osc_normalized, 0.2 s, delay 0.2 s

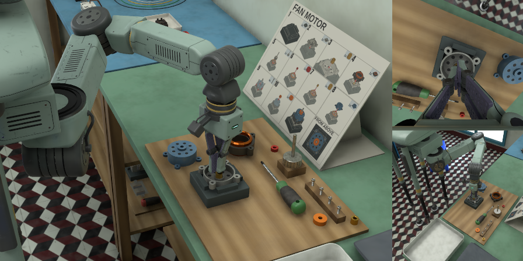R 569 -1 83, 0 0 -100, -34 94 0, 0. Base. Camera 122 -944 864, 32 77 -55, 92 -38 0

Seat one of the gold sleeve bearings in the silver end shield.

[0.000, 0.000, -0.034, 0.000, 0.000, 0.000, 0.99, 0.000, 0.000, 0.000]
